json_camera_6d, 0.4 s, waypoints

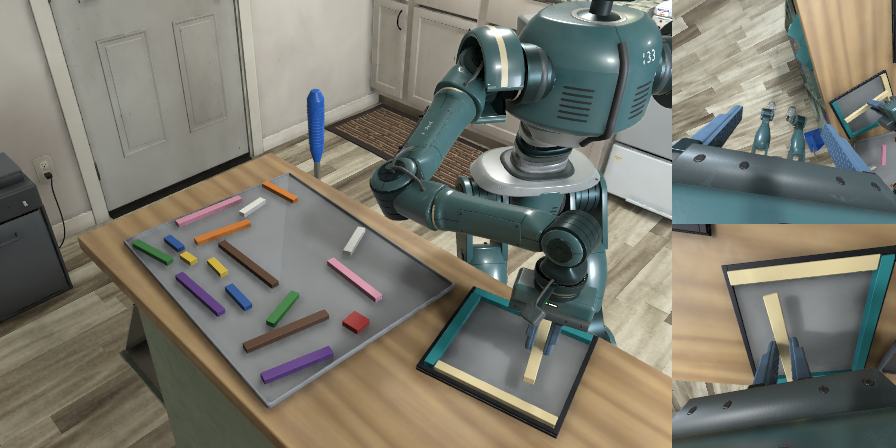R 314 183 900, 1 79 61, -89 -27 36, 16. L 642 -58 789, 0 81 59, -99 9 -12, 110. Base. Camera 1602, 0 -81 -59
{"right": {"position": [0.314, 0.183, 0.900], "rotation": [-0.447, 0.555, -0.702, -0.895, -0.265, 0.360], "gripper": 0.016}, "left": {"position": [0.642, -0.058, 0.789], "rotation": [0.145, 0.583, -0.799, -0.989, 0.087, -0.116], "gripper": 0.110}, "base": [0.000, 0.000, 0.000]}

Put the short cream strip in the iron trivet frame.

{"right": {"position": [0.345, 0.214, 0.880], "rotation": [-0.558, 0.517, -0.649, -0.829, -0.327, 0.453], "gripper": 0.010}, "left": {"position": [0.642, -0.058, 0.789], "rotation": [0.145, 0.584, -0.799, -0.989, 0.087, -0.117], "gripper": 0.110}, "base": [0.000, 0.000, 0.000]}
